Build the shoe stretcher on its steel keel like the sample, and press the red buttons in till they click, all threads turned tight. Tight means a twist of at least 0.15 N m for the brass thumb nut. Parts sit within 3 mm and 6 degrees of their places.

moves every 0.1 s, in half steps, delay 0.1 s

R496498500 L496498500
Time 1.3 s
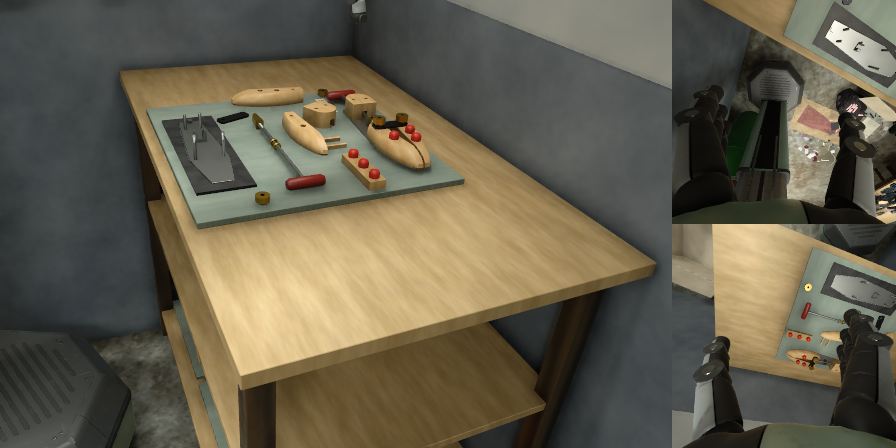C532 R495536432500600501430499571126t500425645i523574647m500574647r477574647e439438387 L397547515500600499570500429126t500576645i523426647m500426647r477426647e359438568

R496502500 L496504500
R496514500e504518502 L498514500e502518498
R496528500e502534502 L498530500e500534498
R496542500e502546502 L496542500e500544498
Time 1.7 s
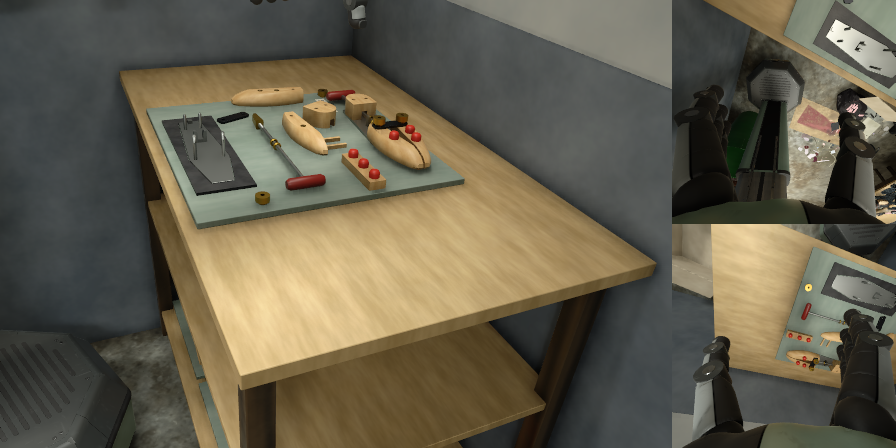C532 R495539431500600501430499571126t500425645i523574647m500574647r477574647e439440387 L397549515500600499570500429126t500576645i523426647m500426647r477426647e359440568

R498550500e506548503 L496550500e504550498
R496552500e508550503 L496554502e506552499
R496542500e504544502 L498544502e504546498
R496538500e504542502 L498540500e502542498
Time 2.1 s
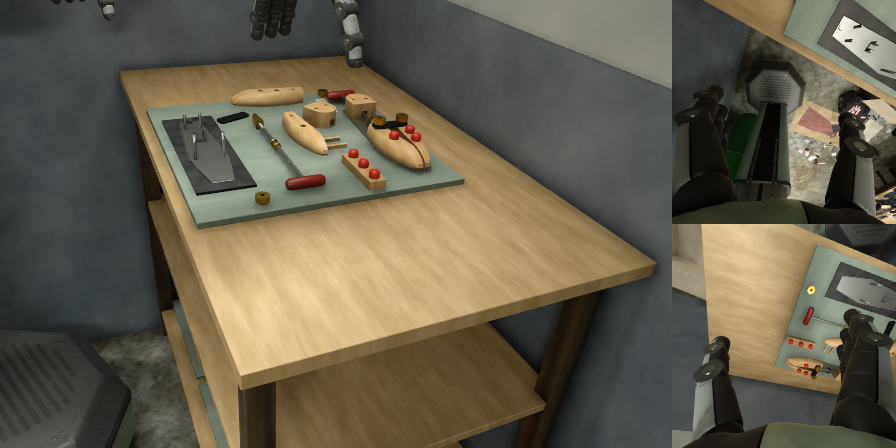C532 R495550431500600501430499571126t500425645i523574647m500574647r477574647e439450387 L397561515499600499571500429126t500576645i523426647m500426647r477426647e360450568

R496536500e502542502 L496538500e500540498
R496538500e504544502 L496540500e502544498
R496538500e504542502 L496538500e502544500
R498534500e502538504 L498534500e500538500
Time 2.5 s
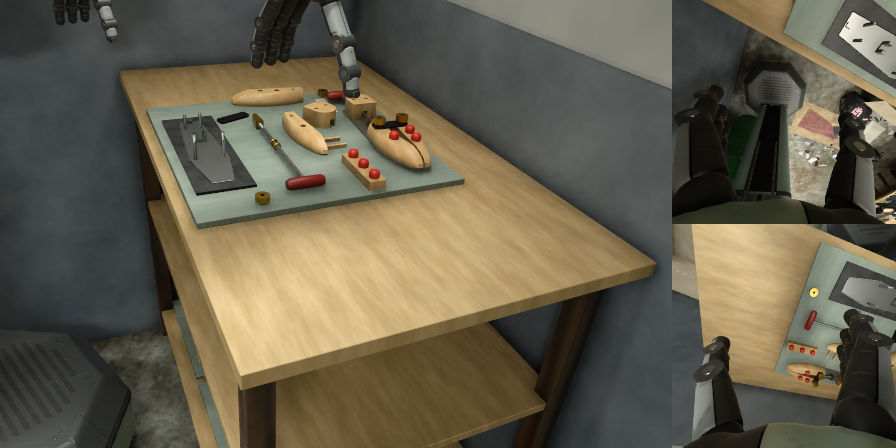C532 R495559431500600501430499571126t500425645i523574647m500574647r477574647e439459387 L397570515500600499571500429126t500576645i523426647m500426647r477426647e360459568

R498522500e500532504 L498524500e496530498
R496508500
hold
hold
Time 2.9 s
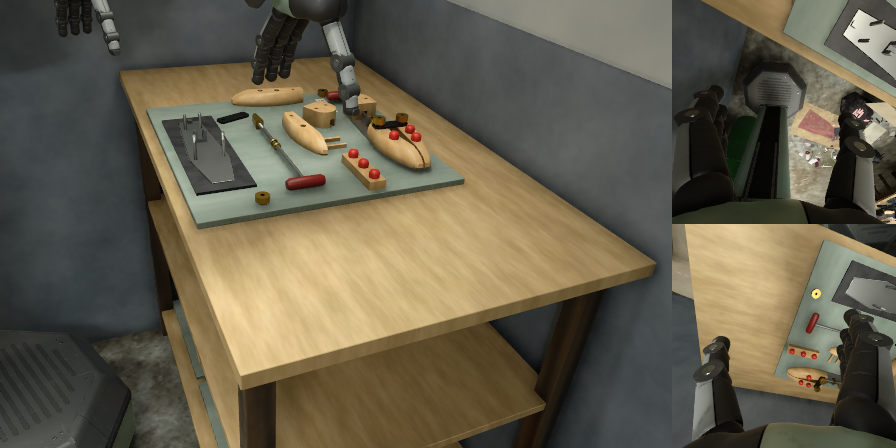C532 R495563431500600501430499571126t500425645i523574647m500574647r477574647e439466387 L397574515500600499570500429126t500576645i523426647m500426647r477426647e359465568

hold
hold
R498498502
B501495497
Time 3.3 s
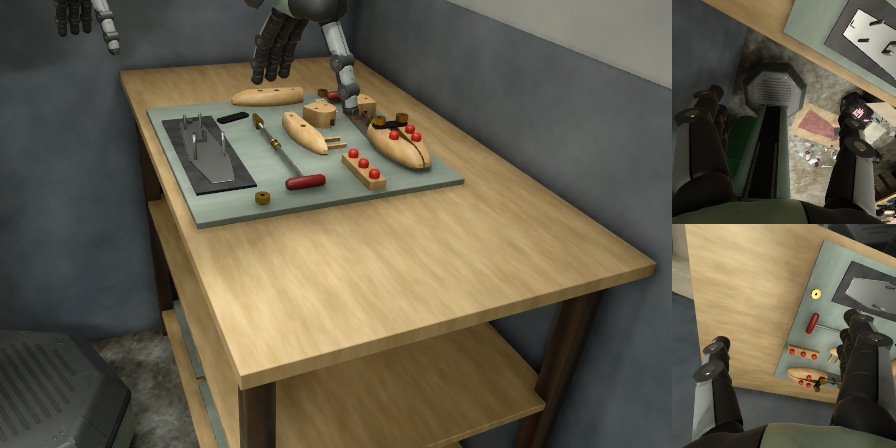C532 R495563431500600501430499571126t500425645i523574647m500574647r477574647e439465387 L397574515500600499570500429126t500576645i523426647m500426647r477426647e359465568

B501487491
B502477486
B503468481
L502500494 B504461476
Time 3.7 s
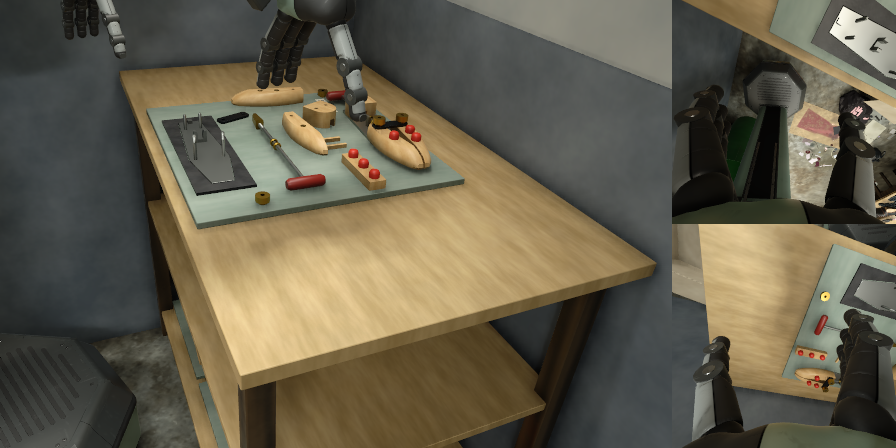C532 R499562423500600500432500573126t500425645i523574647m500574647r477574647e441465382 L403574509500600499568499427126t500576645i523426647m500426647r477426647e365465564

B503455471
B503450468
B504445465
B504444465
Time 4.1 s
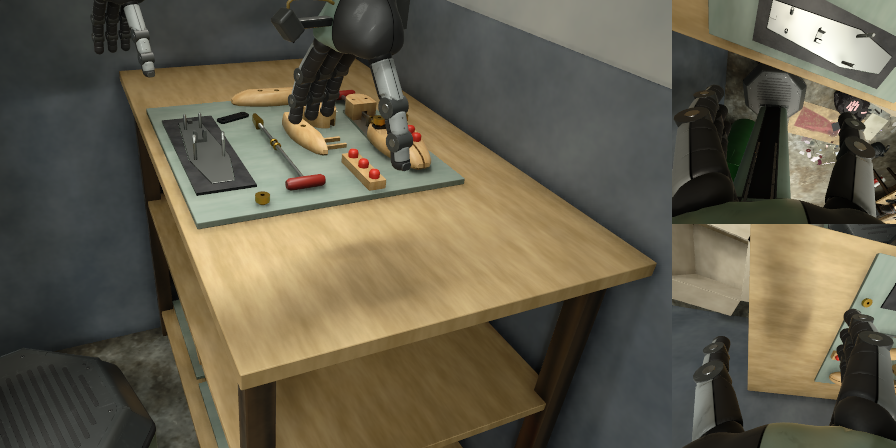C532 R510563393500600501439499579126t500425645i523574647m500574647r477574647e448465359 L422574488499600499561500421126t500576645i523426647m500426647r477426647e388465547

B505439465
B505440466
B504443463
B503446464
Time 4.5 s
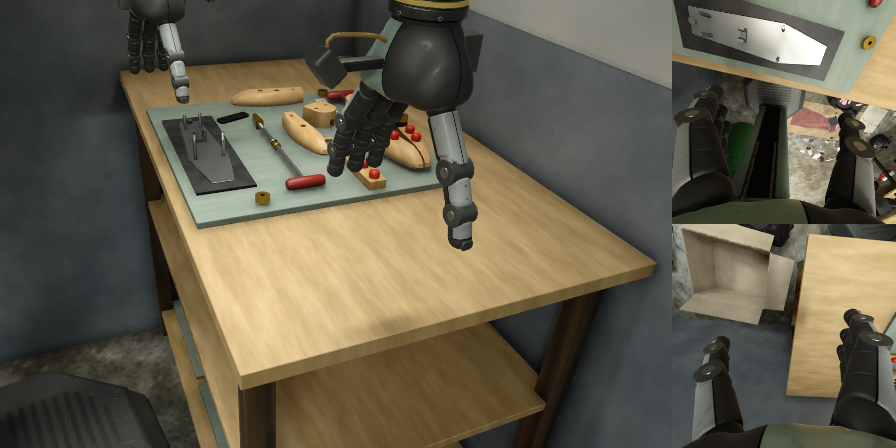C532 R520563358500600501448500585126t500425645i523574647m500574647r477574647e452466329 L443574461499600499552499415126t500576645i523426647m500426647r477426647e415465522

B503452468
B504458472
R495498503 B504466476
B504472480
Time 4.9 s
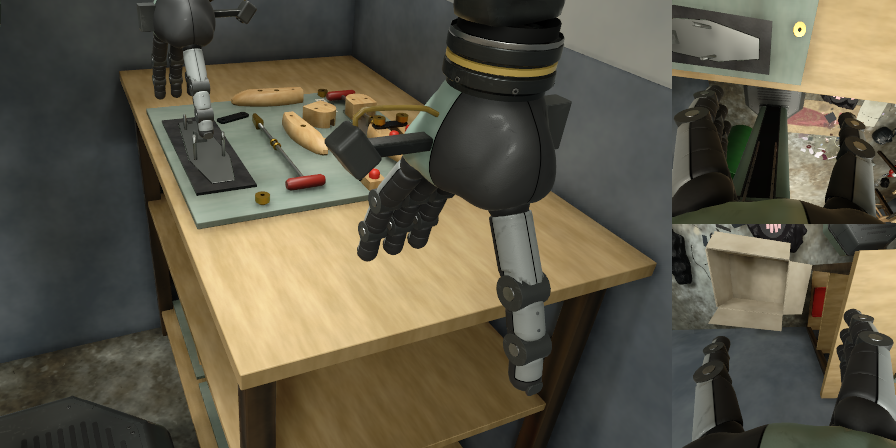C532 R524562326500600501456499590126t500425645i523574647m500574647r477574647e454466302 L457574436499600500544500410126t500576645i523426647m500426647r477426647e436465498

B502479486
B501487492
hold
hold
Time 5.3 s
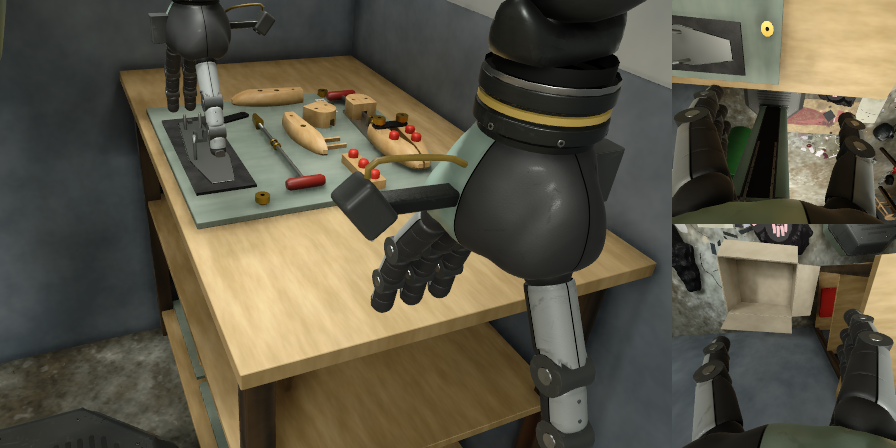C532 R525563313500600501460499591126t500425645i523574647m500574647r477574647e454466290 L462574426499600500541500409126t500576645i523426647m500426647r477426647e446465487

hold
hold
hold
hold
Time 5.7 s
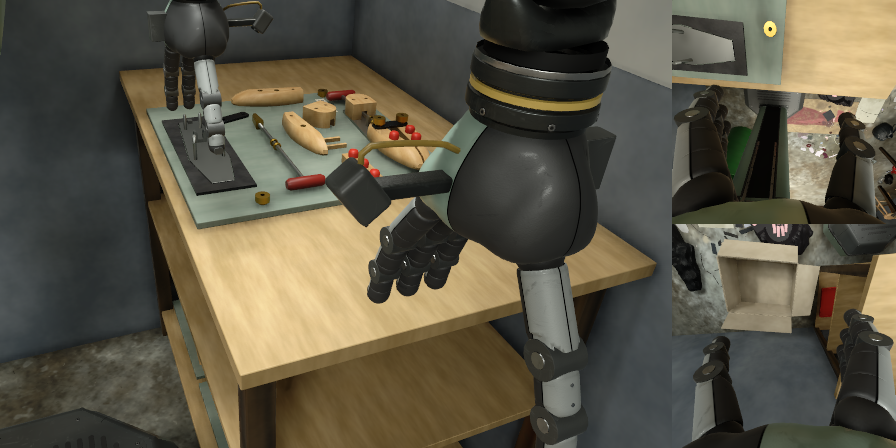C532 R524562315500600500459500591126t500425645i523574647m500574647r477574647e454466290 L462574427499600499541499409126t500576645i523426647m500426647r477426647e445465487

hold
hold
hold
hold
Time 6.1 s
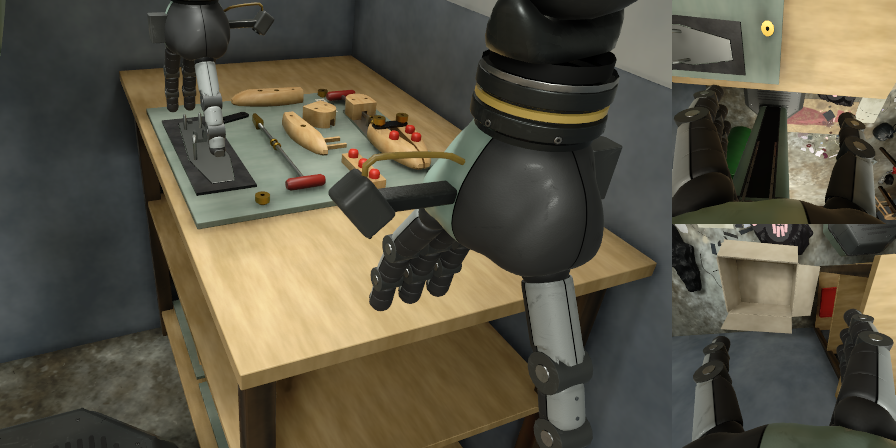C532 R525563314500600501459499591126t500425645i523574647m500574647r477574647e454466290 L462574426499600499541500409126t500576645i523426647m500426647r477426647e446465486

R496504495 E503500
R496504495 E520500
E549499
E582499
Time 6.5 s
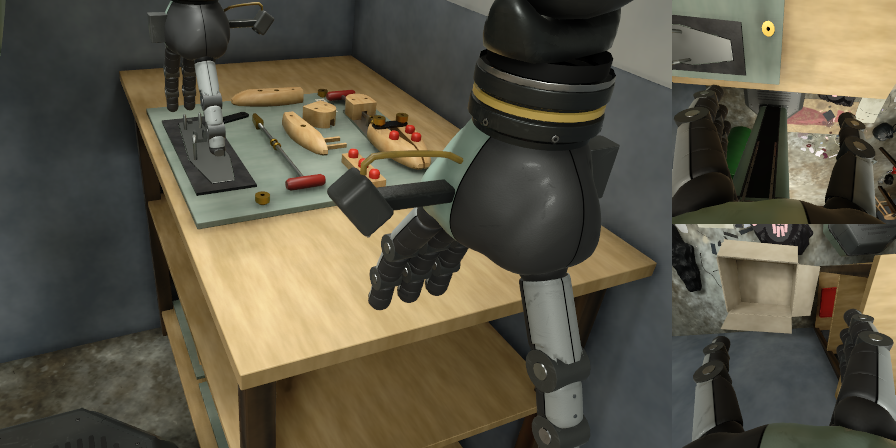C532 R524563314500600501459499591126t500425645i523574647m500574647r477574647e455466290 L462574426499600499541500409126t500576645i523426647m500426647r477426647e446465486

E612499
E633499
E643498
E642498
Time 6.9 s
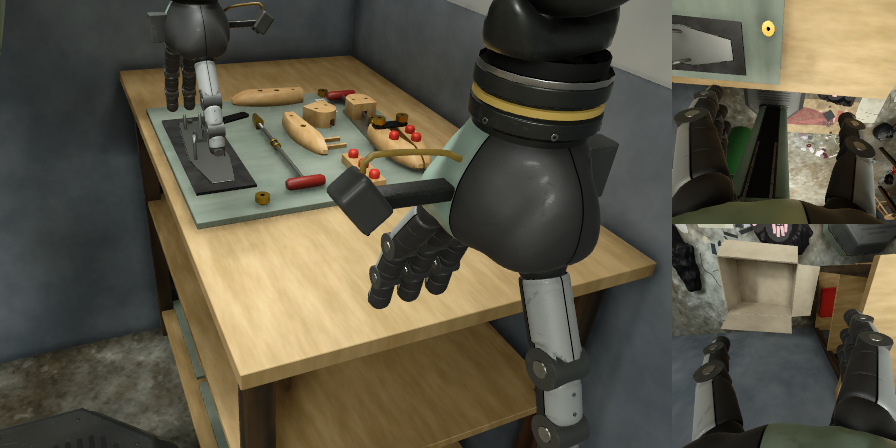C532 R524563314500600501459500591126t500425645i523574647m500574647r477574647e454466290 L462574426499600499541500409126t500576645i523426647m500426647r477426647e446465486

E627498
E602499
E567499
hold
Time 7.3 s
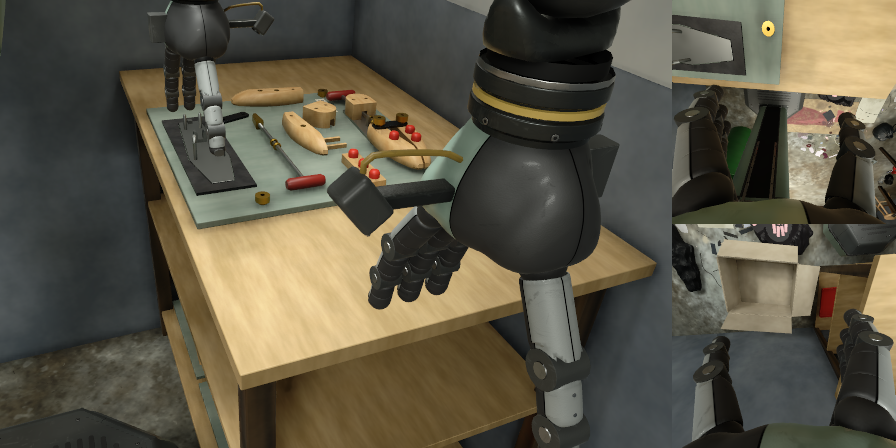C532 R524563314500600501459499591126t500425645i523574647m500574647r477574647e454466290 L462574426499600499541500409126t500576645i523426647m500426647r477426647e446465486

hold
hold
hold
hold
hold
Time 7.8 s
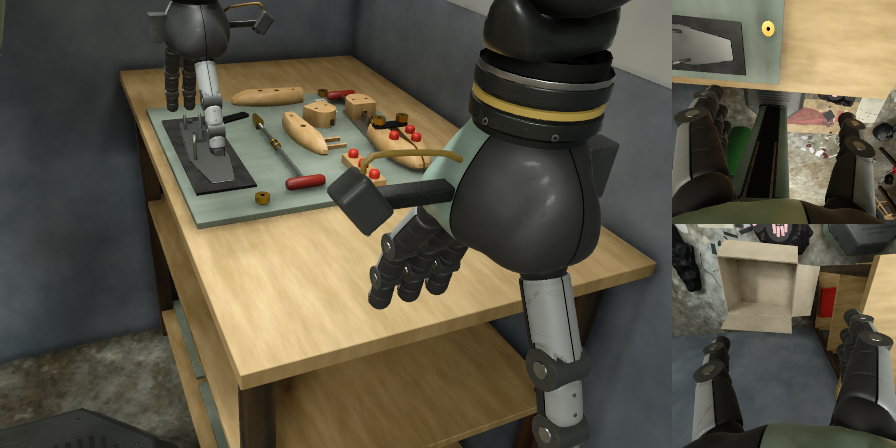C532 R524563314500600501459499591126t500425645i523574647m500574647r477574647e455466290 L462574426499600499541500409126t500576645i523426647m500426647r477426647e446465486

L499502498500498500500
L503506510500490500500t500496500i500504500m500504500r500504500
L509512523500478500500t500493500i500508500m500508500r500508500
L518520543500464500500t500490500i500510500m500510500r500510500
L524528559502450499500t500489500i500510500m500510500r500510500
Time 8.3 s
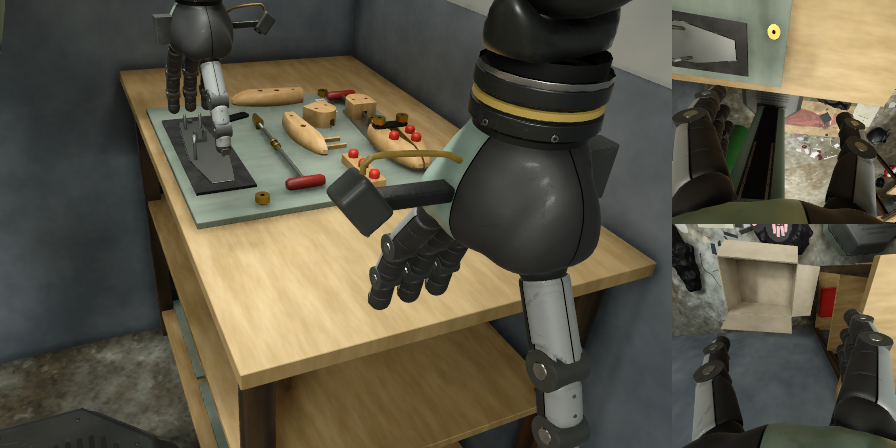C532 R524563314500600501459499591126t500425645i523574647m500574647r477574647e455466290 L463575429499600499549500413124t500572645i523431647m500431647r477431647e445466489

L527534572503440500500t500491500i500510500m500510500r500510500
L529536578503436500500t500493500i500510500m500510500r500510500
L532536578500434500500t500494500i500511500m500511500r500511500
L532536578502434499500t500494500i500511500m500511500r500511500
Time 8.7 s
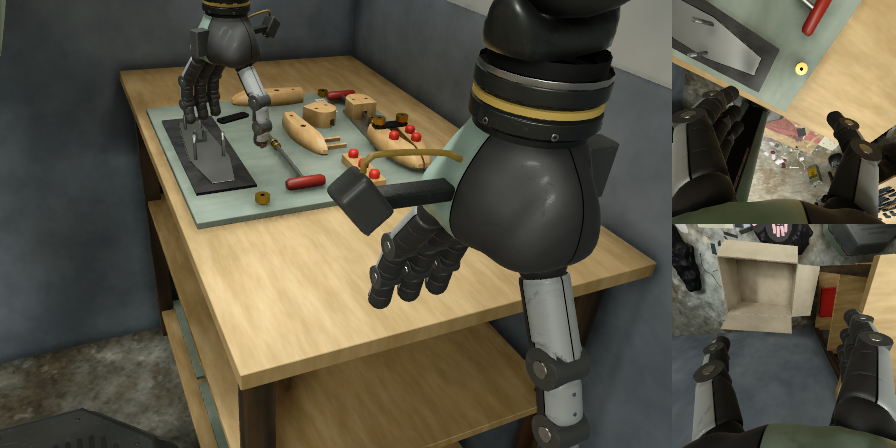C532 R524563314500600501459499591126t500425645i523574647m500574647r477574647e454466290 L469581445499600500580500440100t500561646i523444647m500444647r477444647e444472501

L530536579502434499500t500493500i500511500m500511500r500511500e480534559
L529534578502434499500t500492499i500511500m500511500r500511500
L532534578502434499500t500491499i500511500m500511500r500511500
L529536575502436499500t500490500i500512500m500512500r500512500
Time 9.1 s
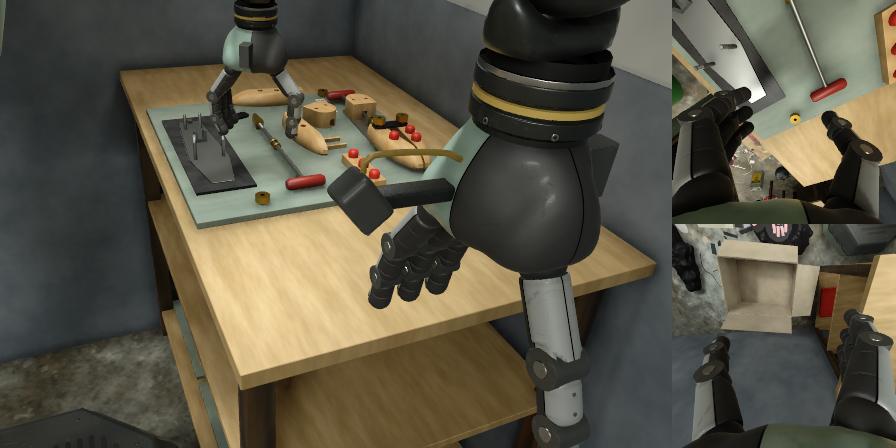C532 R524563314500600501459499591126t500425645i523574647m500574647r477574647e454466290 L477589463500600499599500487079t500554646i523457647m500457647r477457647e440479513

L527536572502440499500t500490500i500511500m500511500r500511500
L525534563502448499500t500490500i500505500m500505500r500505500
L517530541502464499500t500490500i500504500m500504500r500504500
L507526518500480500500t500490500
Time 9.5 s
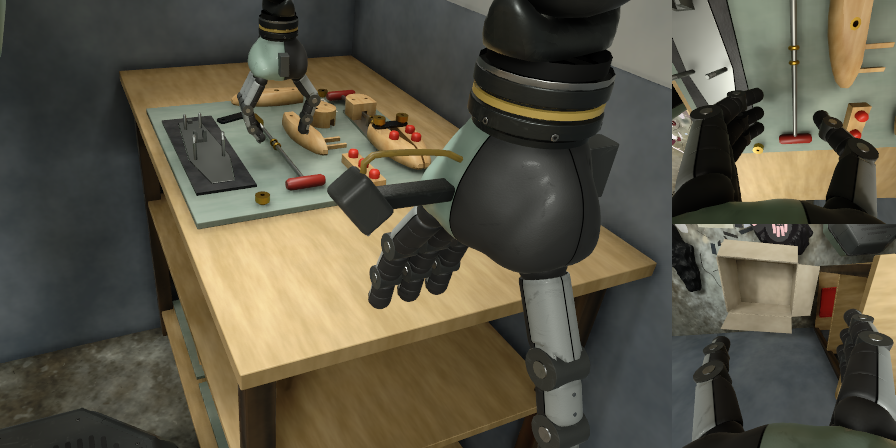C532 R524563314500600501459499591126t500425645i523574647m500574647r477574647e454466290 L483597479500600500595500531056t500543645i523469647m500469647r477469647e437487521

L503516503t500499500
Lt500489498i500507499m500507499r500507499
Lt500498500i500500499m500500499r500500499
Lt500496500i500499500m500499500r500499500
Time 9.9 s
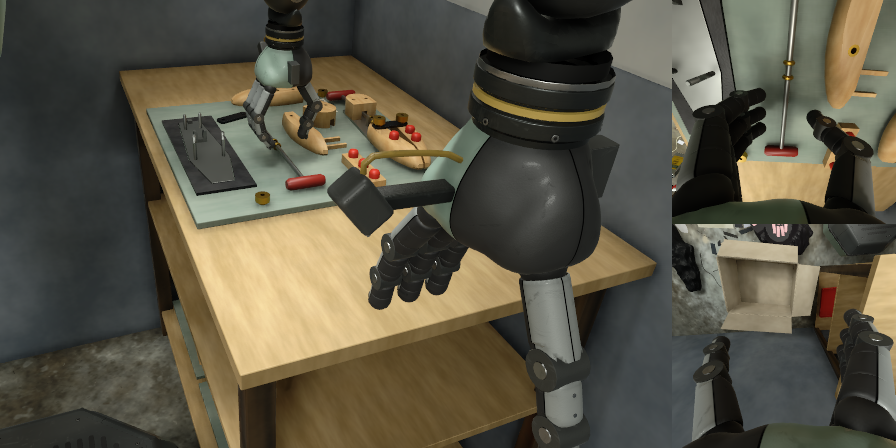C532 R525563314500600501459499591126t500425645i523574647m500574647r477574647e454466290 L484600482500600499592501540046t500535645i523472647m500472647r477472647e437490522

Lt500498500
Lt500498500
hold
L498500494
hold
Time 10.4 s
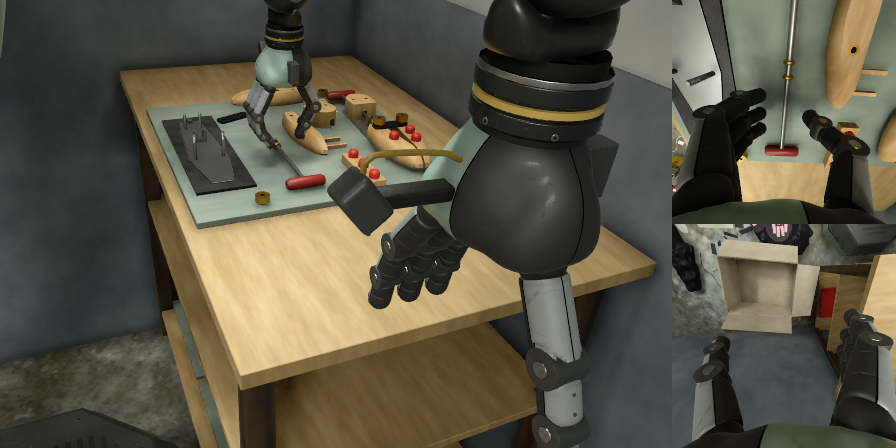C532 R524563314500600501459499591126t500425645i523574647m500574647r477574647e454466290 L484600482500600499592500540042t500531645i523471647m500471647r477471647e437490522

L498502494
hold
hold
L500512497502498499500t500497500i500503500m500503500r500503500
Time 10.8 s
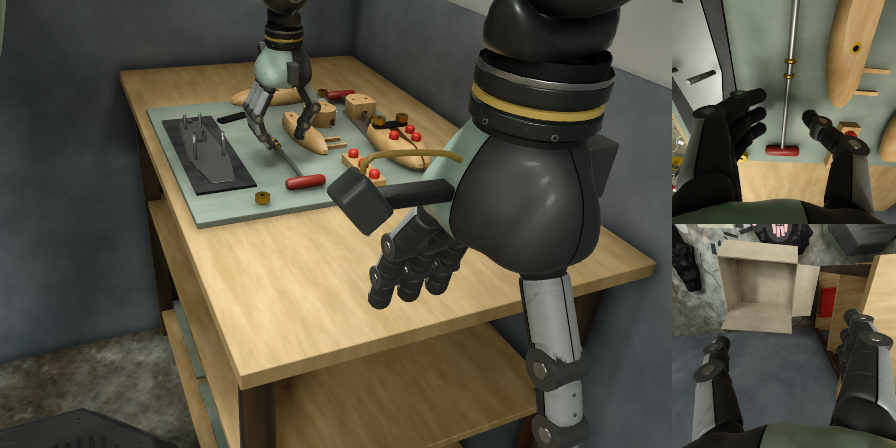C532 R524563314500600501459499591126t500425645i523574647m500574647r477574647e454466290 L484600481500600499592500540042t500531645i523471647m500471647r477471647e437490522

L502526499t500495500i500505500m500505500r500505500
L502532499t500495500i500505500m500505500r500505500
L500530497t500495500i500505500m500505500r500505500
L499524496t500495500i500505500m500505500r500505500
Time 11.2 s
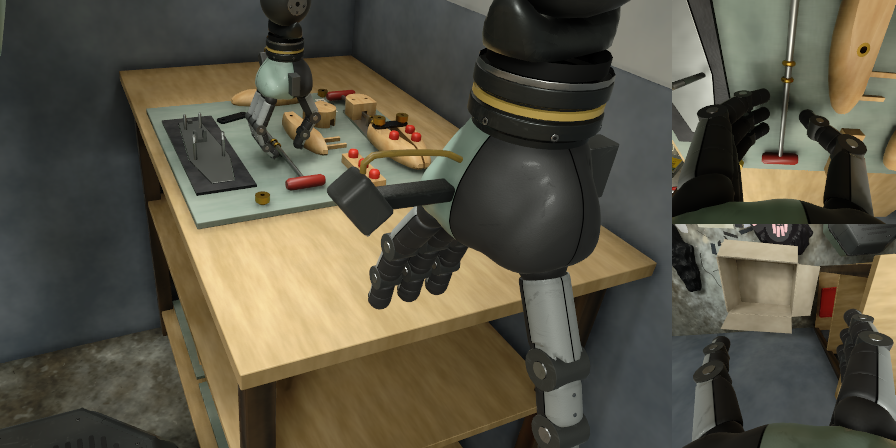C532 R524563314500600501459499591126t500425645i523574647m500574647r477574647e454466290 L485605482500600500591500540033t500527645i523476647m500476647r477476647e438493522

L497516497t500495500i500505500m500505500r500505500e505510496
Lt500495500i500505500m500505500r500505500e502504499
Lt500495500i500505500m500505500r500505500
Lt500495500i500505500m500505500r500505500
